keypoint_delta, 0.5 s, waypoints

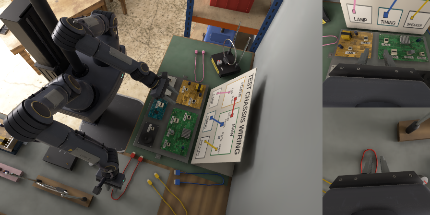R -243 1005 101, -13 93 -35, -95 0 32, 22. L 39 933 514, 70 67 -24, -32 0 -95, 44. Base. Camera 1029, -2 90 44, 100 3 0

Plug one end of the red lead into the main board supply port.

R498514499503500501502500499 L500500500 B500500500
